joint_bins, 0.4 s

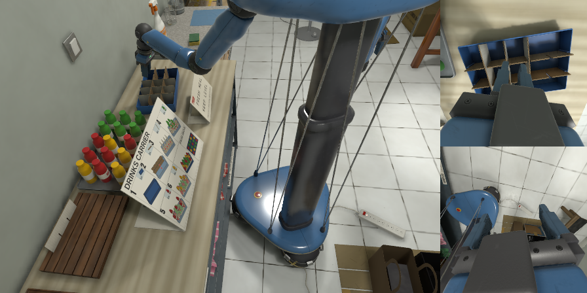R joints 49 4 110 0 -114 -49, 321 -494 930, 0 0 -100, 0 -100 0, 94. L joints 38 31 73 -5 -91 20, 532 589 951, 13 21 -97, 85 -53 0, 21. Torso joints 753. Base. Camera -727 483 1761, 64 -11 -76, -26 -96 -7

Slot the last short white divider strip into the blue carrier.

128 128 128 128 128 128 255 150 128 146 149 114 51 56 128 128 128 128
